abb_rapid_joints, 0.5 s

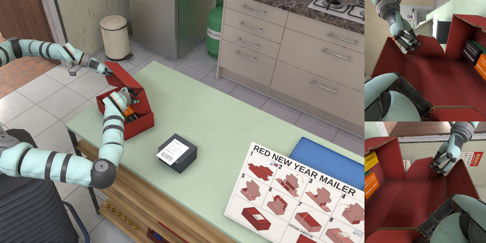R joints 65 59 -52 107 63 -42 -6, 600 -113 187, 70 0 -71, 20 96 21, 0, tips 11 26 103, 17 33 102, 4 39 102. L joints 65 55 -51 107 60 -47 -2, 600 92 187, 70 1 -71, -21 96 -20, 0, tips 12 -25 103, 17 -33 102, 3 -39 100. Torso joints 235. Base. Camera 129 -1053 1102, 43 56 -71, 80 -60 1
T_ROB_R: MoveAbsJ [65.1,59.2,-52.4,107.3,62.9,-42.1,-6.5], vmax, fine, tool0;
T_ROB_R: g_MoveTo 0.0;
T_ROB_R: Set_thumb [10.6,25.9,102.8];
T_ROB_R: Set_index [17.0,33.3,102.1];
T_ROB_R: Set_middle [3.5,38.8,101.6];
T_ROB_L: MoveAbsJ [65.3,54.9,-51.3,106.9,60.2,-46.8,-2.4], vmax, fine, tool0;
T_ROB_L: g_MoveTo 0.0;
T_ROB_L: Set_thumb [11.6,-25.0,103.4];
T_ROB_L: Set_index [16.9,-32.8,101.8];
T_ROB_L: Set_middle [2.6,-39.0,100.5];
Set_torso [234.6];
Set_base [0.0,0.0,0.0];

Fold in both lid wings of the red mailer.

T_ROB_R: MoveAbsJ [49.2,58.7,-45.7,113.2,42.1,-25.9,-11.8], vmax, fine, tool0;
T_ROB_R: Set_thumb [17.6,60.8,84.6];
T_ROB_R: Set_index [12.9,11.0,84.9];
T_ROB_R: Set_middle [4.5,32.0,97.5];
T_ROB_L: MoveAbsJ [49.7,53.9,-45.3,113.6,37.5,-31.9,-6.8], vmax, fine, tool0;
T_ROB_L: Set_thumb [19.0,-63.1,82.3];
T_ROB_L: Set_index [12.9,-10.2,84.0];
T_ROB_L: Set_middle [3.8,-36.3,99.2];
Set_base [0.0,-0.1,0.0];
